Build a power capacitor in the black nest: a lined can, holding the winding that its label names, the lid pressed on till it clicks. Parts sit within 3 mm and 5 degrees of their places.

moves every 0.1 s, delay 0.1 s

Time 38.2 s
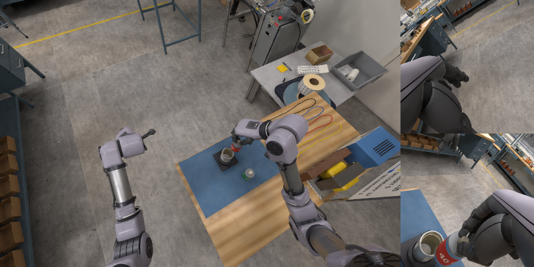C565 R539656313497600500415497552004t515537624i521557626m505554625r488542556l473539552e587651240 L429678325500600509575506434096t515512623i526395624m505394625r484394622l460398603e454650223

R486508492500499500500r500501500l500501499
R494505496
hold
hold
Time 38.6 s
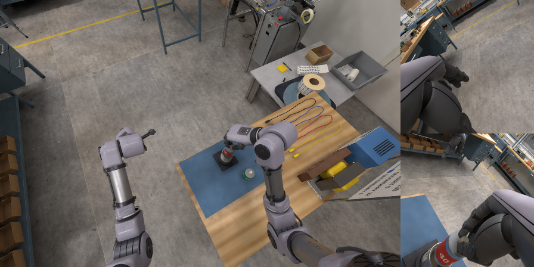C565 R534658310497600501414497552004t515537624i521557626m505554625r488543556l472540551e570655234 L429678325500600509575506434096t515512623i526395624m505394625r484394622l460398603e454650223

hold
R501504501500500501500
R501507501500500502500
R502509500500500502500
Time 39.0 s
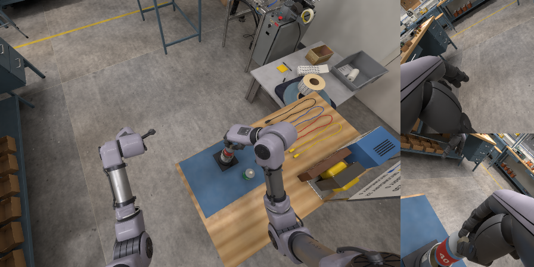C565 R534660310496600500414496551004t515537624i521557626m505554625r488543556l472540551e571655234 L429678325500600509575506434096t515512623i526395624m505394625r484394622l460398603e454650223

R501510500
R500510500
R500511500
R500515500
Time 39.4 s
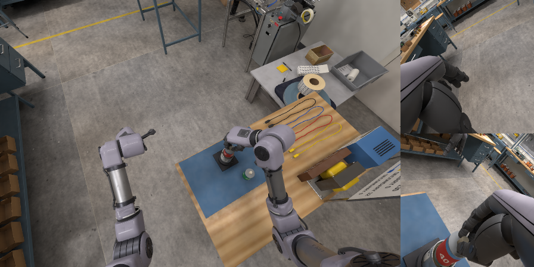C565 R534664311494600500414495551004t515537624i521557626m505554625r488543556l472540551e574655231 L429678325500600509575506434096t515512623i526395624m505394625r484394622l460398603e454650223

R500520500
R500524500
R501527500
R501525500
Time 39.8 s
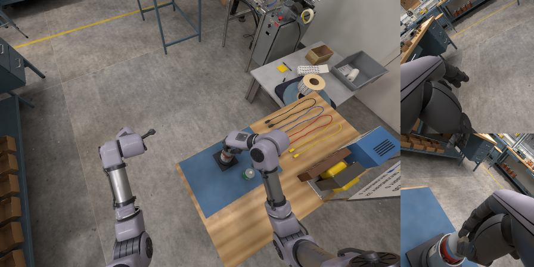C565 R534673311494600500414495551004t515537624i521557626m505554625r488543556l472540551e574656227 L429678325500600509575506434096t515512623i526395624m505394625r484394622l460398603e454650223

R500521500
R500512499
hold
hold
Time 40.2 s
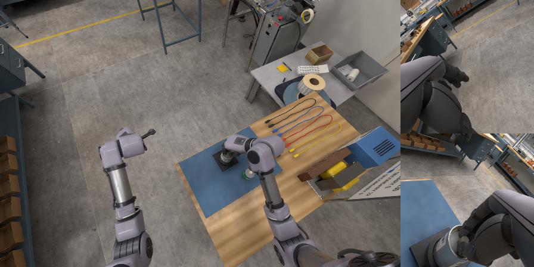C565 R534681310494600500414495551004t515537624i521557626m505554625r488543556l472540551e574656224 L429678325500600509575506434096t515512623i526395624m505394625r484394622l460398603e454650223

hold
R500500501t501510497i499493497m500496498
Rt500503499i500498499m500499499
Rt500499500i500501500m500501500
hold
